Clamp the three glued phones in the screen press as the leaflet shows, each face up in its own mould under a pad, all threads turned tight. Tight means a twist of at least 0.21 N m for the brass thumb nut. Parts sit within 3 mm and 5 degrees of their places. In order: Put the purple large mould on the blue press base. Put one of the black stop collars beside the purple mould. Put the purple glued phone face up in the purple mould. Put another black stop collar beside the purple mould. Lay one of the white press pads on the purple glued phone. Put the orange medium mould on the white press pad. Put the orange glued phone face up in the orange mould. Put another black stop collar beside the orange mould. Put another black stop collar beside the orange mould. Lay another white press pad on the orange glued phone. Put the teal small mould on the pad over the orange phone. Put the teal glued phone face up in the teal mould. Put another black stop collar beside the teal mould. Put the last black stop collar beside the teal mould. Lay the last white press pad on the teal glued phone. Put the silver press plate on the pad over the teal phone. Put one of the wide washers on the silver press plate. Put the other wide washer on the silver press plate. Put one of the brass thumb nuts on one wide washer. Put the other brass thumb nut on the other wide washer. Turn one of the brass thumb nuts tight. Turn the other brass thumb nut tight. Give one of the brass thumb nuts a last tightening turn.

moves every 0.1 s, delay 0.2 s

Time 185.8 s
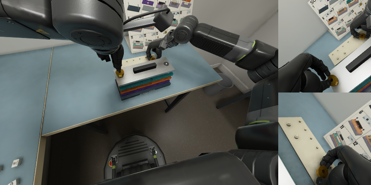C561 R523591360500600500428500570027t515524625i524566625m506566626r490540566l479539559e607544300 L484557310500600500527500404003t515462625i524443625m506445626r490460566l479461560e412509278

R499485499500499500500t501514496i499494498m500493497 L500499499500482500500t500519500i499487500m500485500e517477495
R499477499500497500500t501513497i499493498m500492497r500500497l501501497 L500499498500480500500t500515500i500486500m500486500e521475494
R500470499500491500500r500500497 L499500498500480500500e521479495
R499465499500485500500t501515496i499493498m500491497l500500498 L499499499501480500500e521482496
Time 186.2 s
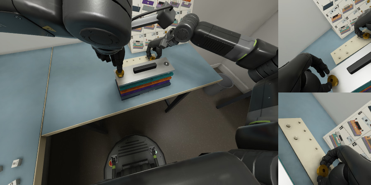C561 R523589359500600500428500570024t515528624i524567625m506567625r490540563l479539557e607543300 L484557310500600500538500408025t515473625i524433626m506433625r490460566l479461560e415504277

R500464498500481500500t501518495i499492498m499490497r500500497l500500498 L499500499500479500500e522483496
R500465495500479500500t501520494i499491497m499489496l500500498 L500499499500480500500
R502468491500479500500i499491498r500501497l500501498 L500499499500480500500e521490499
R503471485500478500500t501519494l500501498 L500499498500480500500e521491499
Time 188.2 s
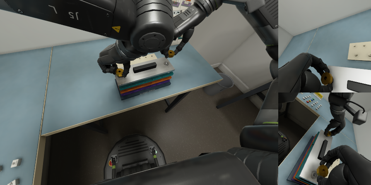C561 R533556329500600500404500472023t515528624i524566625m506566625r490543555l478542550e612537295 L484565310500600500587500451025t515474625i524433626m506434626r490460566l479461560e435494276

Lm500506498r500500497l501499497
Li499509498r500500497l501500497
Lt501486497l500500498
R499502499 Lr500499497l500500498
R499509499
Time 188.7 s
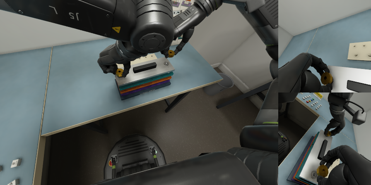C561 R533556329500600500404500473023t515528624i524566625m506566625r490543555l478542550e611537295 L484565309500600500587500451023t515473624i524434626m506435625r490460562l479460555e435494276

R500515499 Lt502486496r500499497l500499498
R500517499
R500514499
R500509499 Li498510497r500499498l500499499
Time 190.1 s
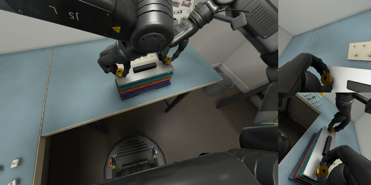C561 R533564329499600500404499473023t515528624i524566625m506566625r490543555l478542550e613540294 L484565309500600500587500451023t515473624i524434626m506435625r490457556l478458551e435494276

R499498499501554500500 L499499499500550499500
R499498498501557500500 L500499499500553499500t502483495i498512497m500507497
R499498499500557501500 L500499499500553500500t502481494i498513496m500508497e451514489
R498498499501557501500 L500499499500553499500
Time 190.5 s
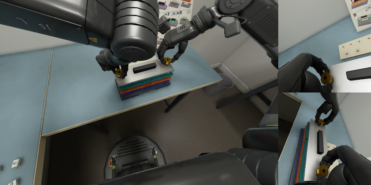C561 R533565329501600500403501525023t514528624i524566625m506566625r490543555l478542550e620539286 L484566310500600500554500416023t515472624i524434626m506435625r490457555l478458551e421496274

R498498499501558500500 L500499498500554499500
R498498499501558500500e484485518 L500499498500554499500
R498498499500558500500 L500499498500554500500
R499498499500558500500 L500499498500554500500
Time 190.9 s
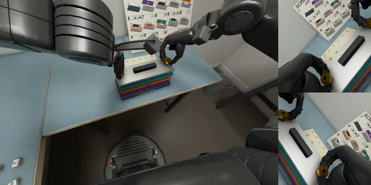C561 R533565329501600500444500583023t514528624i524565625m506566625r490543555l478542550e619535287 L484565310500600500489500401022t514472624i524434626m506435625r490457555l478458551e402505269

R499498499500557500500e458478535 L500499498500553499500
R499498499500552500500t503514496i498494498m501492497e459470528 L500499498500548499500t503486496i499509498m500506498e482539503
R499498499500533499500t501505499i499498499m500497499e472473516 L500499498500530499500t501495499i500503499m500502499
R499498499500509499500t500499500i500501500m500501500e491483502 L500499498500508500500t500501500i500499500m500499500e498513504
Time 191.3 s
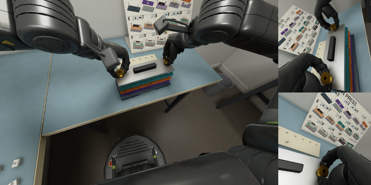C561 R533565329500600499505501600023t514528624i524565625m506566625r490543555l478542550e610530295 L484565310499600500435500424022t514472624i524434626m506435625r490457555l478458551e393514267

R499498498500482499500t500499500i501501500 L500499497500481500500m500498500
R500498498500463500500t501499500i501502500m500502500 L501499497500462500500t500502500i500498500m500498500
R500499498500450500500t501498500i500503500m500502500 L500499498500450500500t500502500i500498500m500498500
R501499499500445500500t500497500i500504500m500503500e538522468 L500499500500445501500t500504500i500496500m500497500
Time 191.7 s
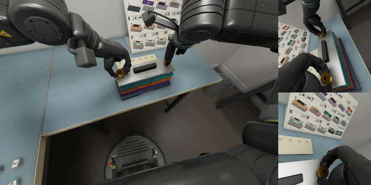C561 R533565329500600500525500597027t513526624i524566625m506568625r490543555l478542550e606523297 L485565310500600500423500437026t514474624i524433626m506433625r490457555l478458551e392520268

R501499500500443500500t500497500 L500499500500443501500t500503500m500498499
R500499500500442500500 L500499500500442500500e551466515
R500499500500442500500t501499500r500499502l500499501 L499499500501442500500r500501502l500501501
R500499499500444500500i499501500r500498506l501498505 L499499500501443500500t501500500r500502506l501503503
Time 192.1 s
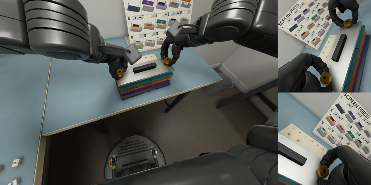C561 R533565329501600499460501592032t514523624i524570625m506571625r490543555l478542550e618531287 L484565310500600499478499402033t514477624i524429626m506429625r490457555l478458551e401508271

R500498499500444501500r501496506l501497505 L499499499500443501500r500501504l500501504e555482513
R499499499500441501500r500498506l501498506 L499498499500441501500r500503504l501502504
R499499500500440500500m501500500r500500504l500500503 L499499498500440501500m501500501r500501505l501501506e553488507
R498499499500439500500r500501503l500501503e473502531 L499499498500439500500e550488502
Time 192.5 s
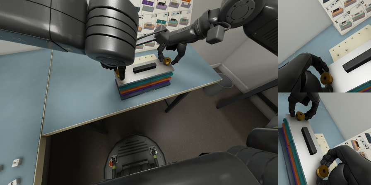C561 R533565329501600500406501533034t514522624i524571625m506571625r490540561l478539555e620536286 L484565310500600500557500418034t515478624i524428626m506429625r490459560l478460554e425498277

R498499499500438500500t501503500i500498500m500497500r500500503l500500502 L500499499500438500500t500497500i499505499m501502500r500499504e540502508
R499498498500437500500t501504500i500496500m500495500 L500498499500438500500t500496500i499507499m500505500e524525520
R499499499500443500500t500504500m500495500 L499499499500444500500t500496500i500506500m500505500
R498499499500462500500t500504500i500496500m500495500 L498499499500463500500t500496500i500499500m500505500
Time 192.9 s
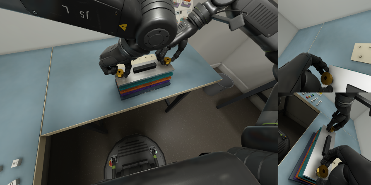C561 R533565329500600500406500466033t515523624i523571625m506571625r490541565l478540559e612537295 L484565310500600500596500474033t515477624i524429626m507429625r490460565l479461559e438495278

R499499499500488500500t499499500i500496500m500495500 L499499498501489500500t501501500m500505500
R500498497501521500500i500496500m500495500 L500499497500522500500t501496499i499503499m500502499
R500498498501546499500t500502499i500501500m500499499 L500499498500546500500t502488498i499508499m499505498r500500498l500499498e490487491
R500499499501560500500t501512498i500499499m500496498r500500499l501500499 L500499499500560500500t501481495i499511498m499507497r500500497l501500497e480483487
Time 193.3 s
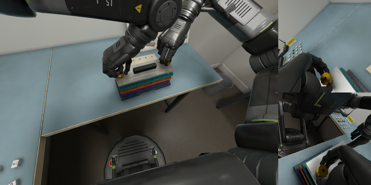C561 R533565329500600499436499423027t515524625i524566625m506565626r490540566l478539559e602537303 L484565309500600500597500524027t514475624i524432625m507434626r490460566l479461559e442503282

R500499500501563500500t503519495i499495498m499492496r500500497l501500497 L499499499500562500500t500485496i499508498m500506498l501500497
R500499500501563501500t503521494i499491497m499489495 L499499500500562499500t499485495i499510497m500507497r500500497l501500497
R499499500500561501500t502519495i499492498m499488495r500500497e526493469 L499499500500560499500t500483495i499512497m500508497r500500497e455501489
R499498499500560501500r500500497l501501498 L499499499500558499500t500482495i499511497l500500498
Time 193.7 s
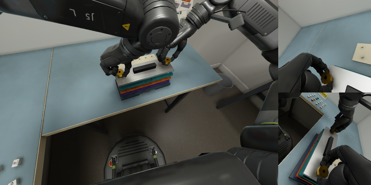C561 R533565329501600500402501478024t515527624i524565625m506566626r490540565l479539558e614537293 L484566310500600500591500460023t516473624i524433626m506435625r490460563l479461557e435498279

R499498499501558500500l501501498 L500499499500557500500t500488497i499507498m500505498r499500497l500500498
R499498499501557500500t501516496i499494499m500489496r500500497l500501498 L500499499500557500500l500500498
R499498499501557501500t501518495i499492498m500488495r500500497l500500498 L500499499500557500500r500499497l500499498
R499498499500558501500l500500498e484482517 L500499498500557499500r500499498
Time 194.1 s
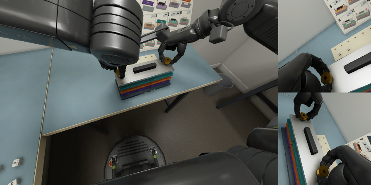C561 R533565329501600500415501552023t516527624i524565625m506565625r490540561l479540555e621535284 L484565310500600500538500408023t514473624i524434625m506435625r490460560l479461554e417500275

R499498499500558501500r500501497l500501498 L500499498500558499500l500499499
R499498499500557500500l500501498 L500499498500557499500r500499499l500499499e464532487
R499498499501555500500 L500499498500555500500t502487497i499508498m500506498
R499498499500551500500t502514496i499495498m500491496e458474528 L501499498500550500500t501489497i499506498m500505498e483534500
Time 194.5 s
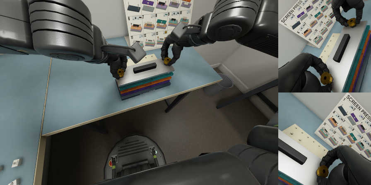C561 R533565329500600499480501598023t515527624i524564625m506566626r490540558l479541552e614527291 L484565310500600500458500409024t513473624i524434625m506434625r490459557l479459552e395514269

R499498498500532500500t501505499i500498500m500497499 L501499498500532499500t500496499i500502499m500502499
R499498498500508499500t500499500i500501500m500501500r500500501l500500501 L500499498500509499500t500501500i500499500m500499500r500501500l500501501
R500498498500481499500t501499500i500501500m500501500 L500499497500481500500t500501500i500498500m500498500
R500498498499462500500t501498500i500502500m500501500 L501499497500462501500t500501500i500498500m500498500
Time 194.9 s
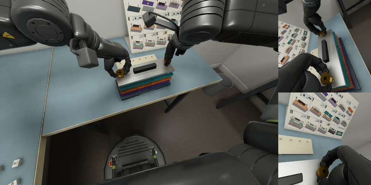C561 R533565329500600500532500595024t514527624i524565625m507566626r490541557l478541551e604521297 L485566310500600500418500442024t513474624i523434625m506435625r490458557l478459551e391523269

R501499498499450500500t500498500i500502500m500502500e538521471 L501499498500449501500t500502500i500498500m500498500
R500499499500444500500t500496500i500504500m500503500 L500499500500444501500t500503500i500497500m500498500
R500500499500443500500t500497500m500503499 L499499501501443500500
R499500500500443500500i500502500 L499499500501443500500
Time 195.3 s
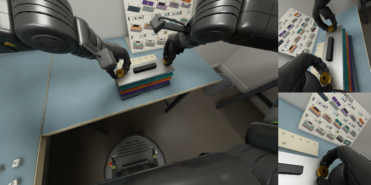C561 R533565329500600499495501600028t515525624i524567625m507569626r490541558l478541552e612525292 L485566310500600499445500416029t513475624i524431625m506430625r490459557l478460552e394516269

R500499500500444500500r500500502l500500502 L499499499501443500500t501501500m500499500r500501502l501500502e553471515
R500498500500444501500i500501500l500500503e506511495 L499499499500443500500r500499505l501501504
R500499499500444501500r500501504l501498505 L499499499500443500500t502500500r500500505l500501503
R499499499500442501500r500500504l500499503 L499498499500442501500e555484510
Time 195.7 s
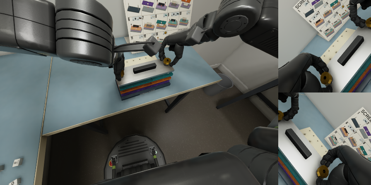C561 R533565329501600500429501571034t515522624i524570625m507572625r490541558l478541553e621533284 L484566310501600500515500401033t513478624i524429625m506429625r490460557l478460553e410505275

R498499499500439500500r500500504 L499499499500439501500r499500502l500500502e556482504
R499499499500438500500l500500502 L500499499500438501500r500500502e553483500
R499499499500438500500t500503500i500498500m500497500r500499503l501499503 L500499499500439500500t500498500i500502500m500503500r500500504l501500504e540501507
R499498499500438500500t500505500i500496500m500495500 L500498499500439500500t500496500i500504500m500505500e522526520
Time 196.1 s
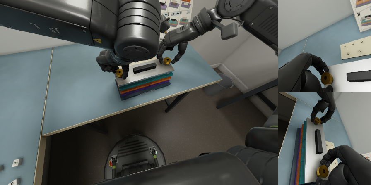C561 R533565329501600500400501504035t515522624i524571625m507572625r490541563l478540557e618535288 L484566310500600500579500438034t515478624i524429625m506429625r490460562l478461556e430498278

R498499499500443500500 L499499498500444500500m500505500
R498498499500462500500t500504500i500496500m500495500 L498499499500463500500t500497500i500504500m500505500
R499499498t499499500i500496500m500495500 L499499498t500497500i500498500m500500499
Ri500496500m500495500 Lt501496499i500501500m500502499r500500499l500500499
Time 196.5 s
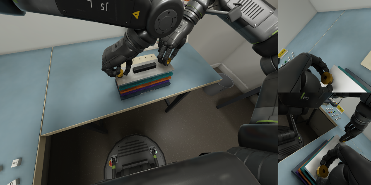C561 R533565329500600500426500433028t516525624i524568625m507567625r490540566l479539560e604536301 L484565310500600500599500512028t515475624i524432625m506432626r490460566l479461560e440502282

Rt500502500i499500500m499500500 Lt502488497i499505499m500505498r500500497l500500498
Rt501512498i499498500m500498499r500501499l500500499 Lt501482495i499509498m500509497l500500497
R500499499500514500500t502520495i499495498m500494497r500500497l500500497 L499499500500514500500t501482495i499509498r500500497l501500497
R500499499501536500500t503522493i499491497m500491496l501500497e526498480 L499499499500535500500t501482495i499510498m500508498r500500497e492490493
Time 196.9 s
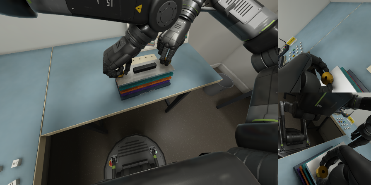C561 R533565329499600500437500422026t515523625i524565625m506564626r490540566l479539560e601536303 L484565309500600500597500525025t516473624i524433625m506434625r490460565l479461559e442503283

R500499498501554500500t503520494r500500497 L499499499501554500500t502482495r500500497l501499498e489474482
R499498498500562500500t504520494i499490497m499490496r500500497l501501497 L499499499501561499500m500508497r500500497l500500498e480471478
R499498498500562500500 L499499499500562500500i499509497r500500497l500500498
R499498498500562501500r500500497l500500498 L499500499499561500500l500500498
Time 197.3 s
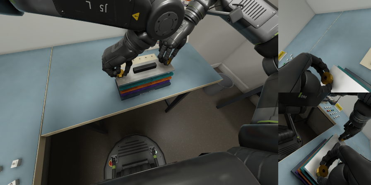C561 R533565329500600500413500450023t514527624i524565625m506564625r491540563l479539557e609535297 L484565309500600500599500489023t515472624i524434625m506436625r490460561l479461556e439499280

R499498498501560501500r499500497l500500498 L500500499499560500500r500499497l500499498
R499498498501558501500 L500499499500557499500
R498498498501556501500r500501498l500501498 L500499499500555499500
R498498498500556501500e498486501 L500500499500555499500t503482495r499499499l500499499
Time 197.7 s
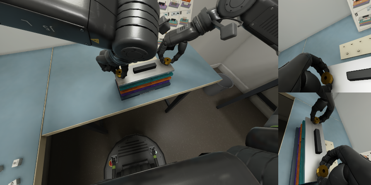C561 R533565329501600500404501526023t514527624i524565625m506564625r491540560l479539554e620535285 L484566310500600500562500422022t515472624i524434625m506436625r491459558l479460553e425496275

R498498498500555501500 L501500499500555500500
R498498498500556500500t505520494r499501499l500501499 L501500498500556500500
R498498498501557500500 L501500498500556499500r500499499l500499499
R498498498501556500500e463474531 L501500498499555499500
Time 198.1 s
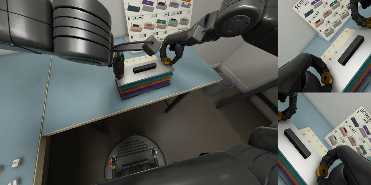C561 R533565329500600499444501583023t514527624i524565625m506564625r491541558l479540552e621531284 L484565310500600500496500400022t514472624i524434625m506435625r490458557l478459552e406504271

R498498498501554500500r500501499l500501499 L501500498499553499500
R498497499501545500500t503513497i499494499m500493498 L501499497500545499500t503488497i499506499m500506498
Rt501503500i500498500m500498500l500499500 Lt501497500i500501500m500501500
R498497499500502499500t500499500i500501500m500501500r500499501l500499501 L501500497499502499500t500501500i500499500m500499500
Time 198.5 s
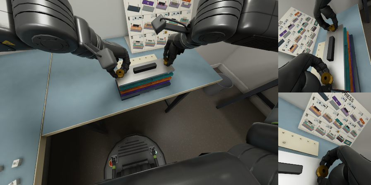C561 R533566329500600499519501598023t514527624i524565625m506564625r490542557l478542551e606521296 L484565310499600500427500432023t514472624i524434625m506435625r490457556l478458551e392519268

R499498498500476500500t501499500i500502500m500501500e517506487 L501500497498476500500t500501500i500499500m500498500
R499498498500457500500t501499499m500502499 L501500497498459500500t500502500i500498500m500498500e514477502
R500499498500447500500t501498500i500502500m500502500 L500499498499448500500t500502500i500497500m500498500
R499499499500443500500t500497500i500503499m500503499 L500500499500444500500t500503500m500498500
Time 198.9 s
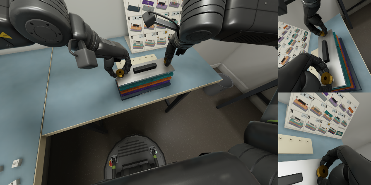C561 R533565329500600499523501597027t514525624i524567625m505566626r490541557l478541552e606521296 L485565310500600501424501435026t514474624i524432625m506434625r490457556l478458551e392519267

R499499500501443500500 L499499500500444501500i500499500
R500499500501443500500m500502499 L499499500500445501500t500501500m500499499e549468515
R501499499501443500500i500501500m500502500r500500503l500500502 L499499499500445501500m500500499
R500499499500444500500t501500500i500501501m501501501r500499504l500500503e504510498 L499499499500445501500t501500500m500499500r500501504l500500502
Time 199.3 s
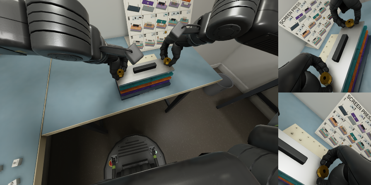C561 R533565329501600499454501589032t514523624i524570625m505570625r490541557l478541552e619529286 L485566310501600500481500402032t514477624i524430625m506430625r490457556l478458551e401509271

R499499499500443501500l501499503 L499499499500445501500i500499500l501502505
R499499500500441500500r500501504 L499499499500444501500t501501500m500499501r500503504l500502503e552487511
R499500499500438500500i499500500r500501504l501498504 L499499498500442500500r500501505l501502505e552488507
R499499499500437500500r500500504 L499499498500441500500m500499500r500500504l500500503e550487502
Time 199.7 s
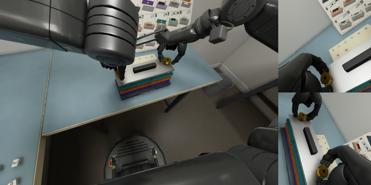C561 R533565329501600500407500537034t515522624i524572625m506571626r490540561l478541555e621534284 L484565310500600500548500412032t514477624i524430625m506430625r490458559l478459553e420500276

R499499498500438500500t500504500i499495500m500494500r500499503l500499504 L499499499501441500500t501495500i500505500m500505500r500500505l501501504
R499498498500438500500i500495500l500500502e459499536 L500498499501440500500e527520517
R499499499500448500500t500504500i500495500m500494499 L500499499500451501500i500505500m500505500e514529521
R498499499500469500500t500499500i500495500m500499499 L499500499499471500500t500496500i499500500m500505500l500500501
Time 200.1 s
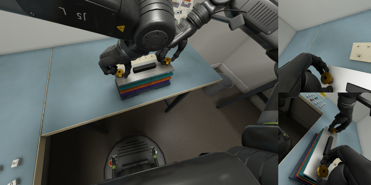C561 R533565329500600500408500460032t515523624i523571625m506570626r490540565l479539559e611535295 L484565310500600500595500469032t515477624i524430625m506430625r490459564l479460558e437495278

R499499498500498499500t500501500i500499500m500499500 L499499498500499500500t500498499i499502499m500502499
R501499498501530499500t500508498i500496499m500496499r500500499l501500499 L500499498501528500500t502489497i499505498m500504498r500499498l500499499e495485490
R501499499501551499500t501515496i499494498m500493498r500500497l501500497 L499499498500549500500t503481495i499509498m500507497r500500497l501500497e489472480
R500499499501561500500t502517496i499493498m500492497 L499499499500559500500t502480495i499510498m500508497l501500497
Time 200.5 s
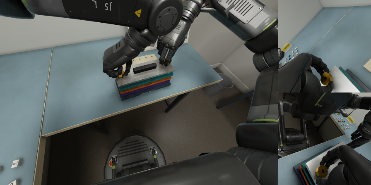C561 R533565329500600500435499424027t515524624i524566626m506566625r490540566l478539560e602535302 L485566309500600500599500512026t514475625i523433625m506434626r490460566l479461560e441503282

R499498498500563501500t504517496i499492498m499491497r500500497l501500497 L499499499500560500500r500500497l501500497e466487485
R499498499500562501500t505518495i499491497m499490496r500500497l501501497 L499499500500559499500i499511497m499508497r500500497
R499498499501561501500r500500497 L499499500500557500500r500500497l500500498
R499498498501558501500t506518495r500500497l500500498e516493478 L499499500500555500500t502482494r500500497l500500498
